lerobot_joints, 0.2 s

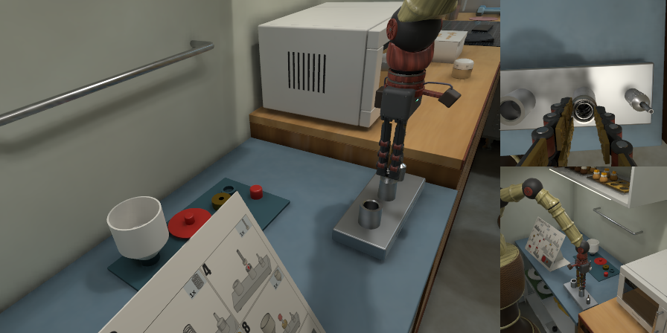R joints 63 27 33 83 0 36 -46, 301 -537 121, 0 0 -100, -30 -95 0, 26. Torso joints 254. Base. Camera 339 135 524, 34 -78 -53, -93 -35 -8
{"j1.pos": 63.4, "j2.pos": 27.5, "j3.pos": 32.8, "j4.pos": 83.1, "j5.pos": 0.1, "j6.pos": 36.5, "j7.pos": -46.0, "grip.pos": 20, "t1.pos": 253.5, "forward.pos": 0.0, "left.pos": 0.0, "turn_left.pos": 0.0}

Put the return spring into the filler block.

{"j1.pos": 63.4, "j2.pos": 27.5, "j3.pos": 32.8, "j4.pos": 83.1, "j5.pos": 0.2, "j6.pos": 36.5, "j7.pos": -46.1, "grip.pos": 27, "t1.pos": 253.5, "forward.pos": 0.0, "left.pos": 0.0, "turn_left.pos": 0.0}
